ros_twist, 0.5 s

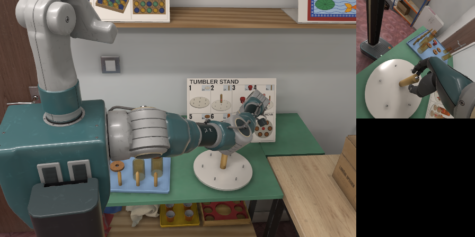R 440 -531 1026, -1 0 -100, -2 100 0, 34, tips 15 22 124, 24 71 126, 6 71 125, -10 41 66, -21 39 59. Base. Camera -535 -111 1867, 81 -18 -56, -19 -98 4

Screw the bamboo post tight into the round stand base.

twist: {linear: {x: 0.002, y: 0.001, z: -0.002}, angular: {x: 0.00, y: 0.00, z: 0.00}}
gripper: {position: 0.021}
thumb: {thumb_x: 0.000, thumb_y: 0.017, thumb_z: 0.000}
index: {index_x: 0.000, index_y: -0.014, index_z: 0.000}
middle: {middle_x: 0.000, middle_y: -0.017, middle_z: 0.000}
ring: {ring_x: 0.000, ring_y: 0.000, ring_z: 0.000}
little: {little_x: 0.000, little_y: 0.000, little_z: 0.000}
cmd_vel: {linear: {x: 0.000, y: 0.000}, angular: {z: 0.000}}
